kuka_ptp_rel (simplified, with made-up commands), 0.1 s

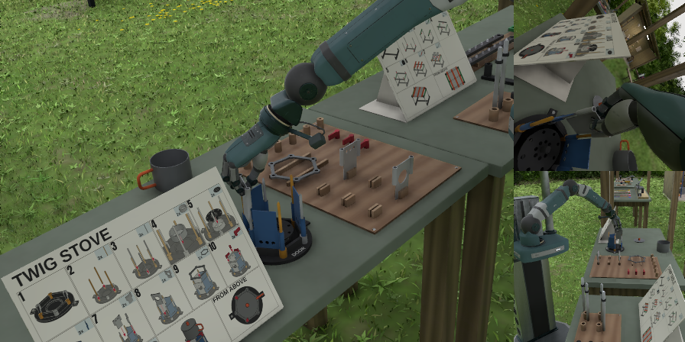R joints -95 52 72 13 -23, 1 734 142, 22 15 -96, -38 92 6, 0, tips 14 40 125, 21 53 125, 4 52 125. Torso joints 655. Base. Camera -1002 621 737, 87 7 -49, 3 -99 -10

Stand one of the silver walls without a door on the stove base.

PTP_REL {A1 -0.11, A2 0.24, A3 0.19, A4 -0.50, A5 -0.35}
